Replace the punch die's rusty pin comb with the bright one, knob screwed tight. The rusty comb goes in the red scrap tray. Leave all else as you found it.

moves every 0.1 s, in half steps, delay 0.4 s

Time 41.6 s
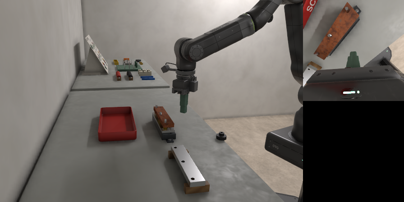C519 R532587463501600499554500584000e610478460

R542506479473540500540
R542506479471542498540
R542506479470540495537
R542506479469538493500
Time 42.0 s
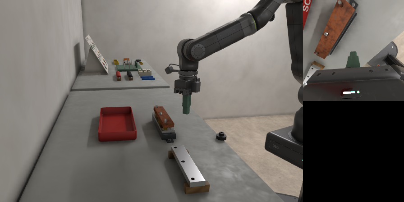C519 R537588461499599489566509574001e613476462

R542506479470538489500
R542504479470538487500
R542504479468538487500
R541504481469536485500
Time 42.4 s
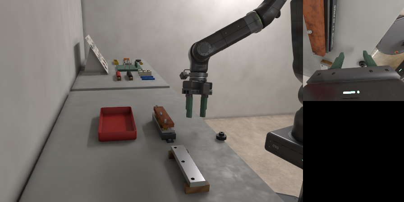C519 R546590456496595468586520548060e618474466

R541504481468534482500
R542504479468532480500
R541504481468532480500
R536502483474526482500
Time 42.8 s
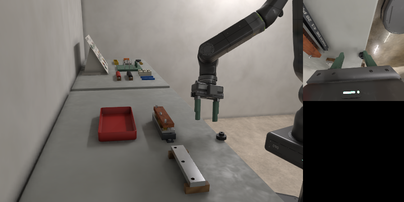C519 R554591452493586449597518516060e621472470

R524500488483516487500
R512500493490508493500
R507500498
hold
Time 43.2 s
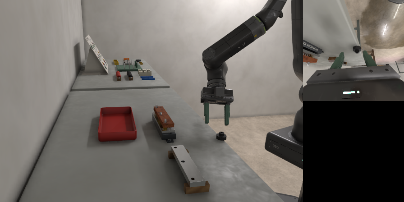C519 R562592448491573433599504491060e621472473

hold
hold
hold
hold
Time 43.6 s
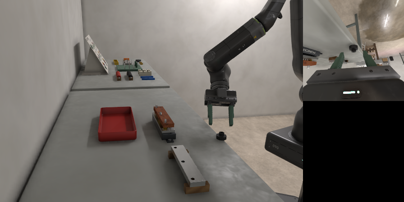C519 R564592447491570430599500487060e620473474

R501502498
hold
hold
R502498501
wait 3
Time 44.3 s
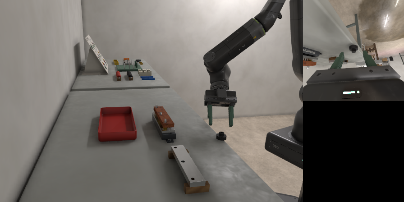C519 R564593447491570430599500487060e620473474

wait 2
R501514484
R499530468
R497532466501500498500
R498524472
R499516481
R501512488
hold
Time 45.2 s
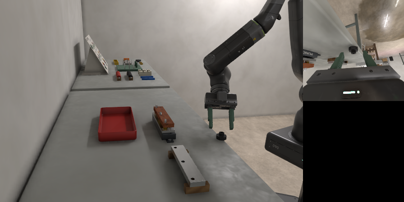C519 R564597443491571430599500487060e615475472

R501500496
R501498498
R500500500500500500460
R502500501500500500460
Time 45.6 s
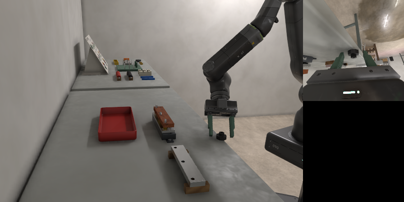C519 R563600439491571430599499487060e613476471

R502498501500502500460
hold
R502498501499500502460
hold
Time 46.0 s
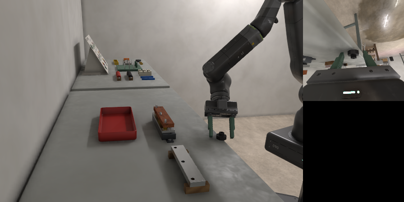C519 R563601439491571430599499487060e613476471

hold
hold
hold
hold
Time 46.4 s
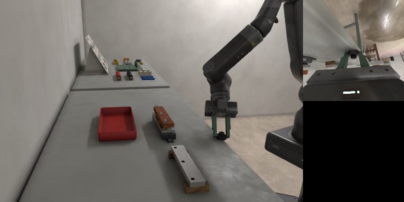C519 R563600439490570430599500487032e613476471

R497484497513500498500
R490470497526500495500
R487476496539500495500
R484492497548500493500
R480500496554500493500
R478502498554500493500
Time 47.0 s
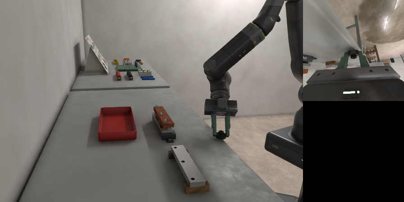C519 R562597439492577437599499487032e618474468

R478502498554500493500
R477502500554500493500
R479500500554500493500
R479500500554500495500
